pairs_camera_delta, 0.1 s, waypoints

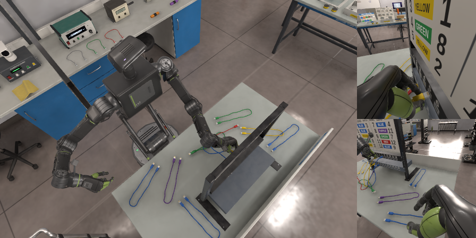R -364 299 1048, 43 -8 90, 79 51 -33, 14, tips 15 26 124, 15 68 125, 7 43 74, -10 41 66, -22 39 59. L 328 193 1166, 46 73 51, -74 63 -24, 3, tips 15 -34 124, 16 -57 126, 6 -45 62, -10 -43 56, -22 -42 51. Base. Camera 1322, -6 -49 -87

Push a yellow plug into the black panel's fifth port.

R: position x=+0 y=+0 z=+0 grip=-1 thumb thumb_x=+0 thumb_y=+0 thumb_z=+0 index index_x=+0 index_y=+0 index_z=+0 middle middle_x=+0 middle_y=+0 middle_z=+0 ring ring_x=+0 ring_y=+0 ring_z=+0 little little_x=+0 little_y=+0 little_z=+0 | L: position x=+0 y=+0 z=-1 rotation rx=+0.0 ry=+0.1 rz=+0.0 grip=-3 thumb thumb_x=+3 thumb_y=-11 thumb_z=-3 index index_x=+2 index_y=+13 index_z=-5 middle middle_x=+0 middle_y=+0 middle_z=+0 ring ring_x=+0 ring_y=+0 ring_z=+0 little little_x=+1 little_y=+1 little_z=+1 | base forward=+0 left=+0 turn_left=+0.0
